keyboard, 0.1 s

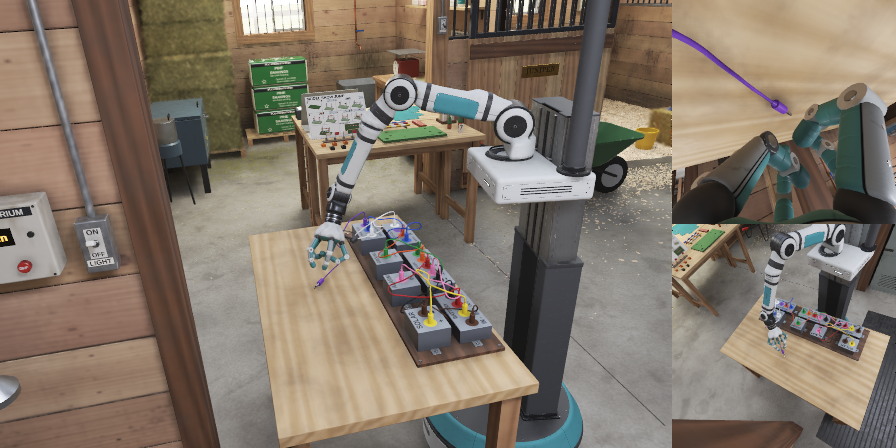R -89 846 1487, -26 80 -54, -35 -60 -72, 49, tips 0 28 100, 26 -8 108, 20 28 146, -20 28 147, -26 -8 108. Base. Camera 891, -2 42 91, 100 5 0

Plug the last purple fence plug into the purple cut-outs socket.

> f11
